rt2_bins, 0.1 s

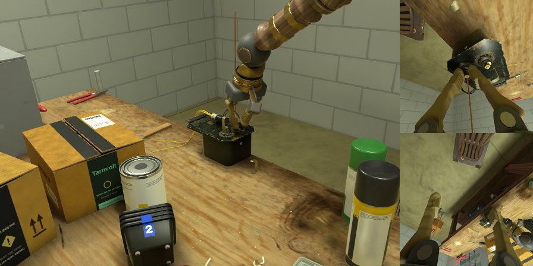R 363 21 379, 0 0 -100, 0 100 0, 100. L 563 300 101, 24 -26 -93, 72 69 -1, 9. Camera 322 1119 468, 36 -83 -42, -93 -37 -6

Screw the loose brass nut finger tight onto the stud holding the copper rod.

0 128 128 128 128 128 128 0 128 127 128 128 128 156 220
